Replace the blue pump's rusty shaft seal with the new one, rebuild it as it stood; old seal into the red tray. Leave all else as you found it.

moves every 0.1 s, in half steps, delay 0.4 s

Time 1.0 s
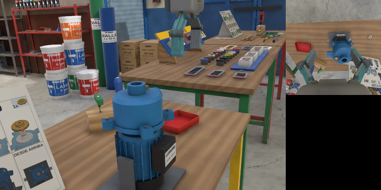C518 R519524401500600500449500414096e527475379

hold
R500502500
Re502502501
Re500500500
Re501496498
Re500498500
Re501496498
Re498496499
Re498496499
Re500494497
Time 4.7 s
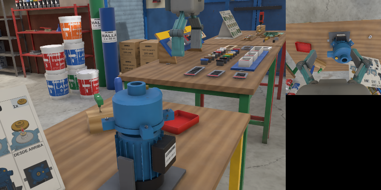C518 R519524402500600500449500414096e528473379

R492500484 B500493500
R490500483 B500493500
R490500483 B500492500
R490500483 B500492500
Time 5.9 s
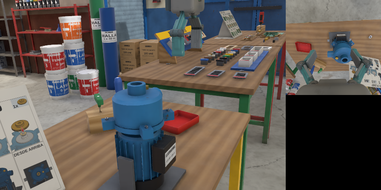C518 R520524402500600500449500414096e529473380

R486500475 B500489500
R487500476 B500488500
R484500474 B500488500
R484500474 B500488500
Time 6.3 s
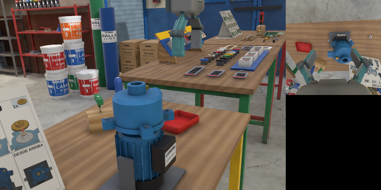C518 R519524402500600500449500414096e529473380

R484500474 B500488500
R482500473 B500488500
R485500472 B500487500
R484500471 B500487500
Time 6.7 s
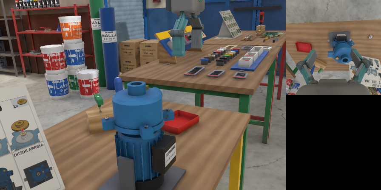C518 R520524402500600500449500414096e529473380

R484500471 B500487500
R482500470 B500487500
R480500469 B500486500
R482500470 B500485500
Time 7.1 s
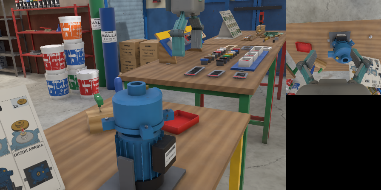C518 R520524402500600500449500414096e530473381

R482500470 B500485500
R482498467 B500486500
R480498466 B500486500
R480500466 B500485500
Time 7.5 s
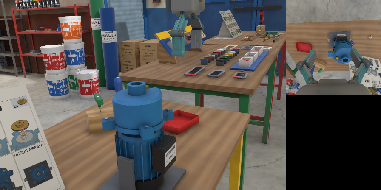C518 R520524403500600500449500414096e531473381

R482500467 B500485500
R482500467 B500485500
R478500465 B500484500
R478500465 B500484500
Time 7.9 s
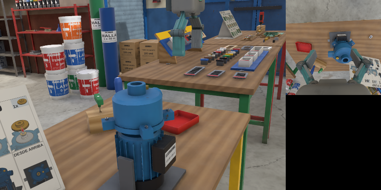C518 R520524403500600500449500414096e531473381

R480502466 B500484500
R481500464 B500484500
R479500463 B500484500
R479500463 B500484500
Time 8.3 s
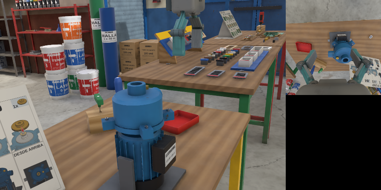C518 R520524403500600500449500414096e532474382

R479500463 B500483500
R479500463 B500483500
R478500465 B500483500
R477500464 B500483500
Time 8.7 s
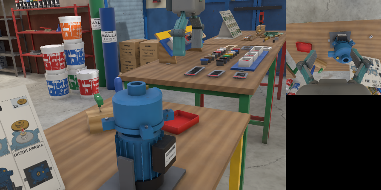C518 R520524403500600500449500414096e533474382

R478500462 B500483500
R478500462 B500483500
R476500461 B500483500
R478500462 B500483500
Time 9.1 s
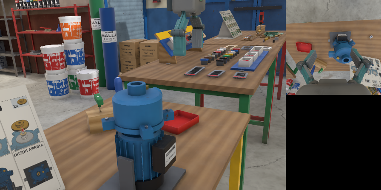C518 R520524403500600500449500414096e533474383

R478500462 B500483500
R478500462 B500483500
R476500461 B500482500
R478500462 B500482500
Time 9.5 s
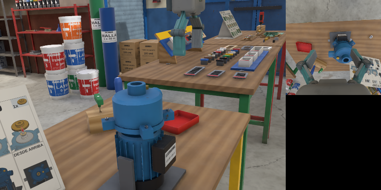C518 R520524403500600500449500414096e534474384

R478500462 B500482500
R477500459 B500483500
R479500461 B500483500
R478500462 B500483500
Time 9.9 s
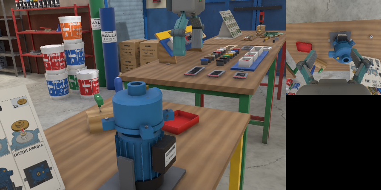C518 R520524404500600500449500414096e535474385

R478500462 B500482500
R476500461 B500482500
R476500461 B500482500
R477500459 B500483500
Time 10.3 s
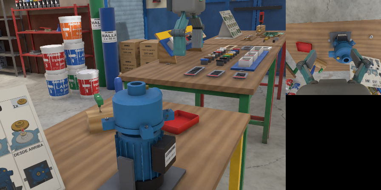C518 R520524403500600500449500414096e536474385

R478500462 B500483500
R478500462 B500482500
R478500462 B500482500
R478500462 B500483500
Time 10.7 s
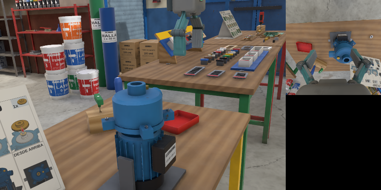C518 R520524404500600500449500414096e537474386

R477500459 B500483500
R477500459 B500483500
R479500463 B500483500
R479500463 B500483500
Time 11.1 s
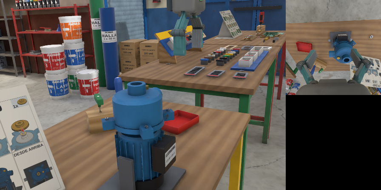C518 R521524404500600500449500414096e537474387

R478500462 B500483500
R479500463 B500483500
R477500464 B500483500
R477500464 B500484500
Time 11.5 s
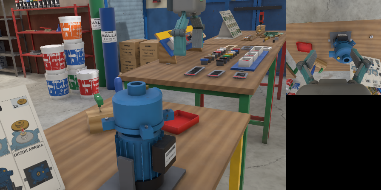C518 R521524404500600500449500414096e538474388

R478500465 B500484500
R479500463 B500484500
R481500465 B500484500
R481500464 B500484500
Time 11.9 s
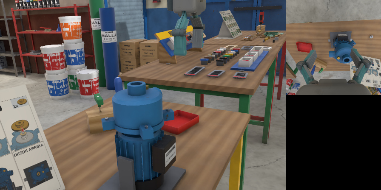C518 R521524404500600500449500414096e539474389

R478500465 B500484500
R478500465 B500484500
R480500466 B500485500
R480500466 B500485500
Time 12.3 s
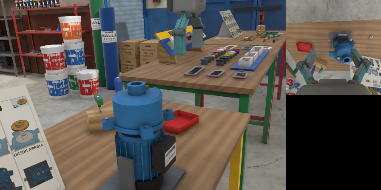C518 R521524404500600500449500414096e540474390

R480500466 B500485500
R482500467 B500485500
R482500467 B500485500
R482500467 B500486500
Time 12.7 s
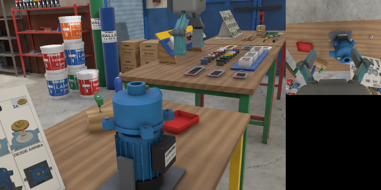C518 R521524404500600500449500414096e540474390

R482500470 B500486500
R482500470 B500486500
R482500470 B500486500
R484500471 B500487500
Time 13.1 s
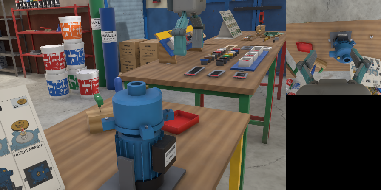C518 R521524404500600500449500414096e541474391

R484500471 B500487500
R484500471 B500487500
R484500471 B500488500
R482500473 B500488500
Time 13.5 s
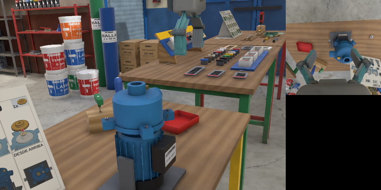C518 R521524404500600500449500414096e541474392

R482502473 B500488500
R486502475 B500488500
R486500475 B500489500
R486500475 B500489500
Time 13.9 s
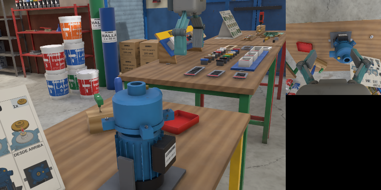C518 R521524404500600500449500414096e542474393

R486500475 B500489500
R487500476 B500490500
R486500478 B500490500
R486500478 B500490500
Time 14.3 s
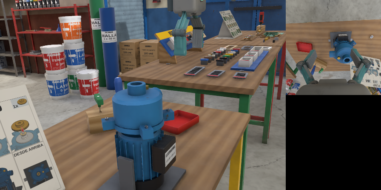C518 R521524404500600500449500414096e542475393

R488500479 B500490500
R489500480 B500491500
R488500479 B500492500
R488500482 B500492500
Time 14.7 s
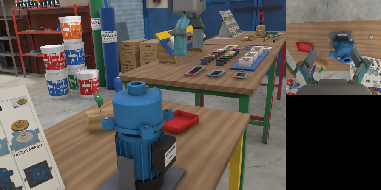C518 R521524404500600500449500414096e542475394

R490500483 B500492500
R490500483 B500492500
R490500483 B500493500
R492500484 B500493500
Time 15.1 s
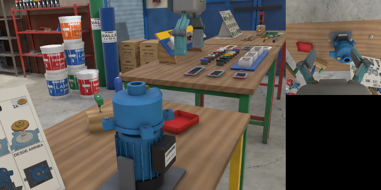C518 R521524404500600500449500414096e542475394

R492500484 B500493500
R493500485 B500494500
R492500487 B500494500
R492500487 B500494500
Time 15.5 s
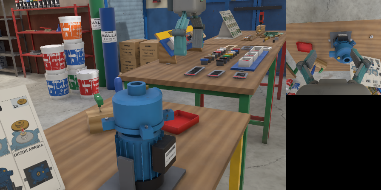C518 R521524404500600500449500414096e543475395

R493500490 B500495500
R494500491 B500496500
R494500488 B500496500
R494500491
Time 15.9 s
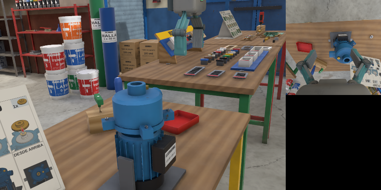C518 R521524404500600500449500414096e543474395

R496500492
R496500492
R496500492
R496500495
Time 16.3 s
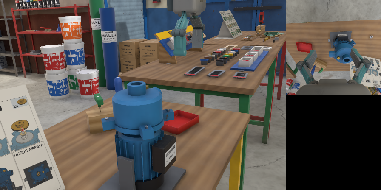C518 R521524404500600500449500414096e543474395

hold
R498500496
hold
R500500497
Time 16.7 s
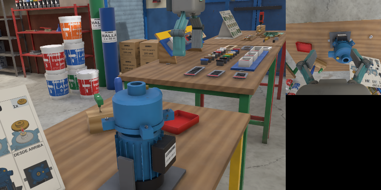C518 R520524403500600500449500414096e542474394

hold
hold
hold
E503501
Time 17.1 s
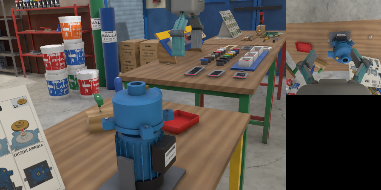C518 R520524402500600500449500414096e542474394

E521509
E550520
E576531
E586534
E572529
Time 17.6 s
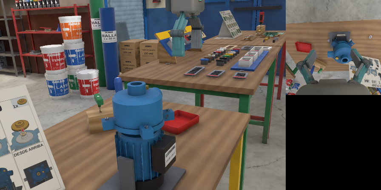C518 R520524402500600500449500414096e542475394

hold
hold
hold
hold
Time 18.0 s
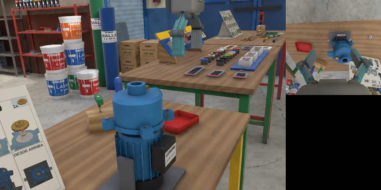C518 R520524402500600500449500414096e542475394

hold
hold
hold
R487506517501504502500
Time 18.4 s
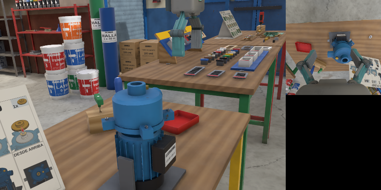C518 R520524402500600500449500414096e542474394

R471510538503508501493
R450518564504514502500
R435524583504518502488
R426528595505522504500
R421530602505524504487
R419528603506524506500
